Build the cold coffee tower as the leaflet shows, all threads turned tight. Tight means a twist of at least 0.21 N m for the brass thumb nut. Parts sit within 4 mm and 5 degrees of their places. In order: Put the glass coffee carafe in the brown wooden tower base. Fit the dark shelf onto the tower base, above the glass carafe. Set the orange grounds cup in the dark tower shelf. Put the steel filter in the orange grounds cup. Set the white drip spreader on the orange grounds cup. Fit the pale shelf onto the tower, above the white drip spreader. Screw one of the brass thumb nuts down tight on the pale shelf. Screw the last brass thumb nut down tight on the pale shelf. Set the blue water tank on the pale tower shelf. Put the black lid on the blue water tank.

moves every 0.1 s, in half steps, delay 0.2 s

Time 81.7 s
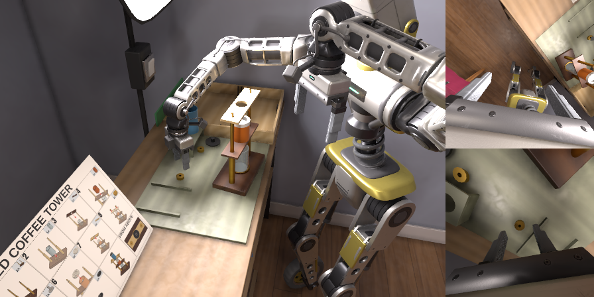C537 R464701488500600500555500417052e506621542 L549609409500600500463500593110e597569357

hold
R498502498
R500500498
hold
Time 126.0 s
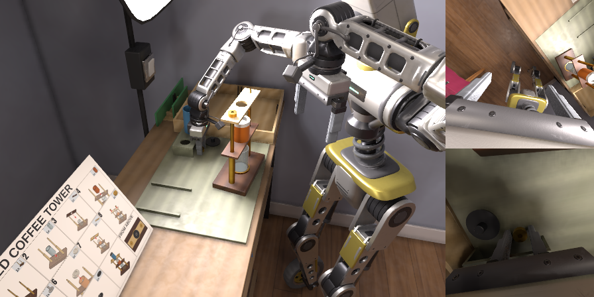C537 R478715527500600500478500403034e521618567 L549609410500600500463500593110e597569357

R500500500
hold
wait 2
R500488500
R502474500
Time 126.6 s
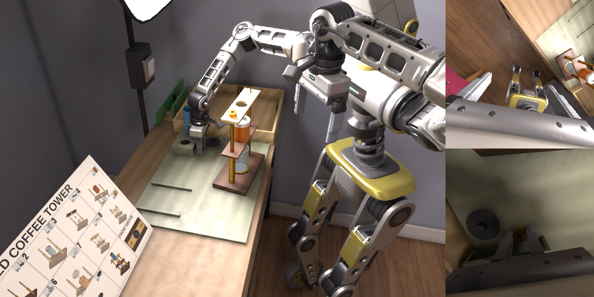C537 R478715527500600500478500403027e521618567 L549609410500600500463500593110e597569357

R502456498
R502442498500498500500
R503436495500494498500
R509434492500488498500
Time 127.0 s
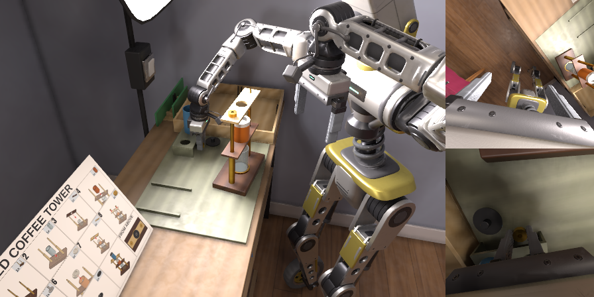C537 R478708527499600500478500402027e523616569 L549609410500600500463500593110e597569357

R514424488500482500500e519476517 Le502500500
R517410483500476500500
R525396480500470500500
R533386480500468498500
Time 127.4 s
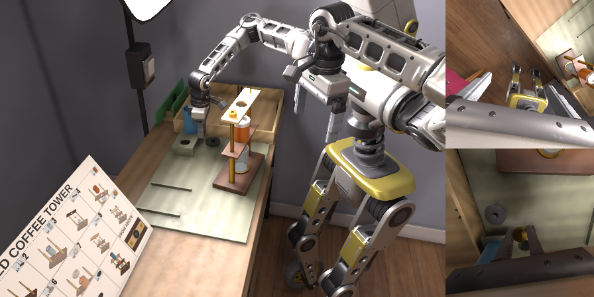C537 R481690524499600500491500400027e528611574 L549609410500600500463500593110e597569358

R541382481500468498500
R547384480500468498500
R556388481502468500500
R560390484502468500500
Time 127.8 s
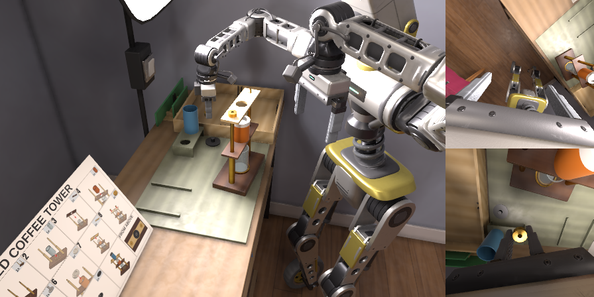C537 R490665520500600499515499401027e533608578 L549609410500600500463500593110e597569358

R568396485500466498500
R579404485500462498500
R586424484500462498500
R587446486500462498500
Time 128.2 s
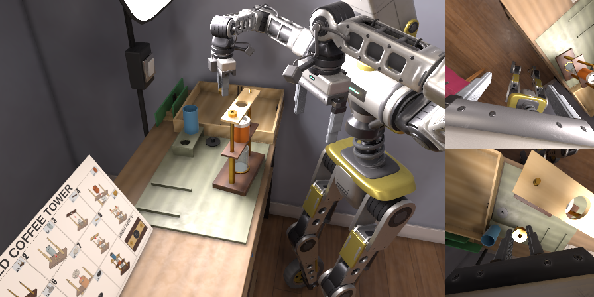C537 R502645517499600500536500407027e536606579 L549609410500600500463500593110e597569358

R573466488500468498500e509486503
R555478491500478498500
R536486494500488498500
R520492497500492498500
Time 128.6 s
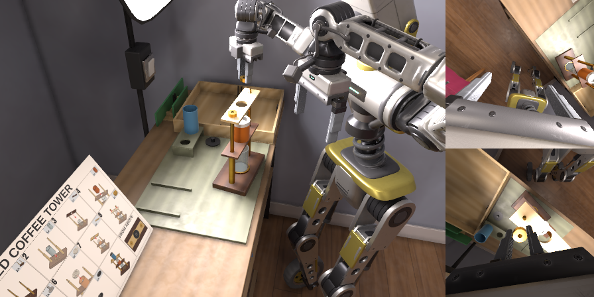C537 R520634515499600500559500420027e538603580 L549609410500600500463500593110e597568358

hold
hold
R500500498
hold
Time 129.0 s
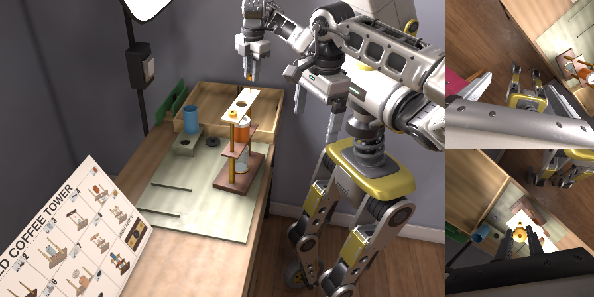C537 R523633514500600500562500422027e538603580 L549609410500600500463500593110e597569357

R500502500
R500508500
R500516500
R500526500
R500534500
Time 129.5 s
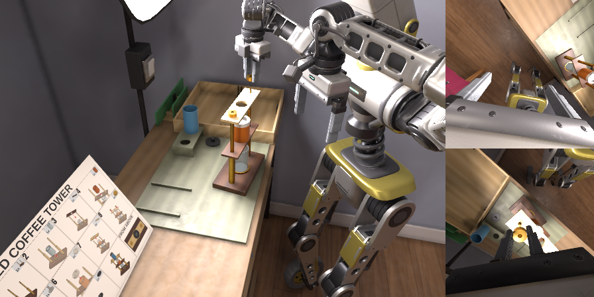C537 R523634514500600500562500422027e538603581 L549609410500600500463500593110e597569357

R500528498
R500518500
hold
R500502500
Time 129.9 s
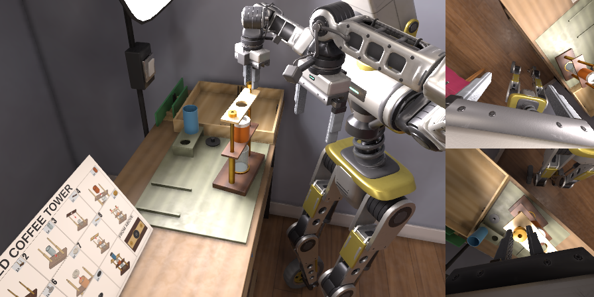C537 R523640514500600500562500422027e539605582 L549609410500600500463500593110e597569357

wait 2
R500504500
R500508500
R500508500
R500508500
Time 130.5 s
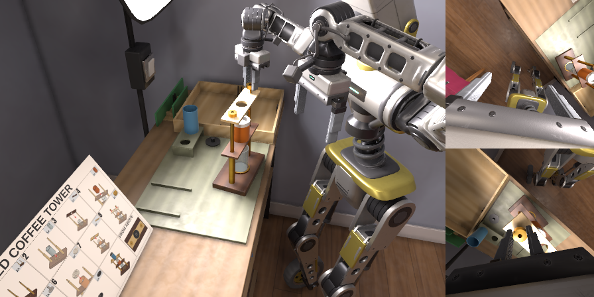C537 R523641514500600500562500422027e539606582 L549609410500600500463500593110e597569357

hold
hold
hold
R500502500500506500500
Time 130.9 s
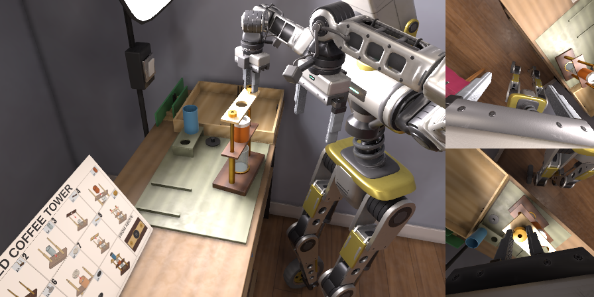C537 R523643514500600500562500422027e539606582 L549609410500600500463500593110e597569357

R500506500500520500500
R500506498502558500500
R500502498502598500500
R499504496500616500500
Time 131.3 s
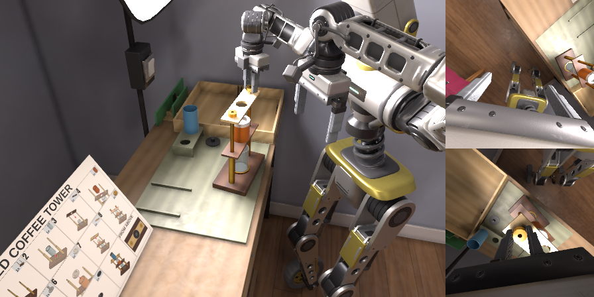C537 R523643514500600500553500415027e539606582 L549609410500600500463500593110e597569357

R499504496500620502500
R499504496500620502500
R499504496500620500500
R499502496500620500500
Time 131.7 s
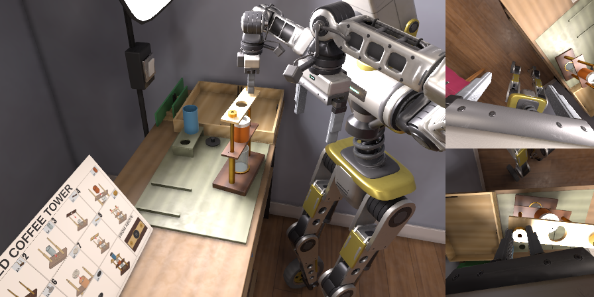C537 R523643514500600500472500404027e539606582 L549609410500600500463500593110e597569357

R498504498500622500500e502494500
R498504498500622500500
R498504498500620500500
R498502498502620500500
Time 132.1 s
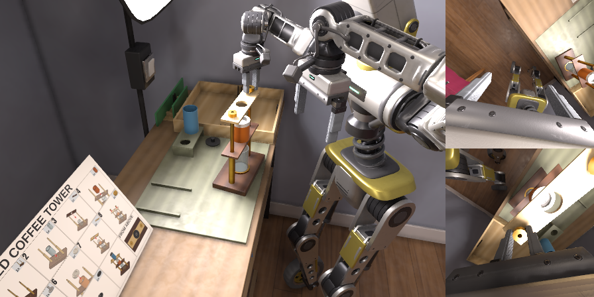C537 R522643514500600500408500461027e539606582 L549609410500600500463500593110e597568357

R498502498502620500500
R498502498500620502500
R498502500500620502500
R498502500500620500500
